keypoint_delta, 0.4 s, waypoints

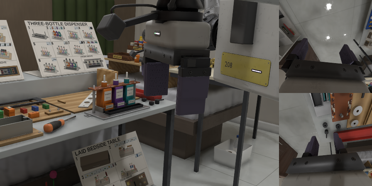R 57 247 1455, 0 100 1, -73 -1 69, 46. L 50 106 444, 0 100 0, -38 0 93, 94. Base. Camera 400, 1 23 97, 100 -4 0

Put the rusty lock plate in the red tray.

R413463448508499492491500508 L500500500 B500500500
